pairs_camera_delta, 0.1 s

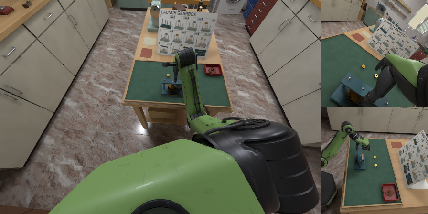R 90 -200 650, 0 45 89, 5 -89 45, 55, tips 15 -2 125, 15 93 125, 6 44 75, -10 40 66. Base. Camera 639, 0 -45 -89

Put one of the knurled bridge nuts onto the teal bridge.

position x=-16 y=-50 z=+26 rotation rx=+0.0 ry=-1.1 rz=-2.2 grip=-15 thumb thumb_x=+0 thumb_y=+11 thumb_z=+0 index index_x=+0 index_y=-12 index_z=+0 middle middle_x=+0 middle_y=+0 middle_z=+0 ring ring_x=+0 ring_y=+0 ring_z=+0 | base forward=+0 left=+0 turn_left=+0.0
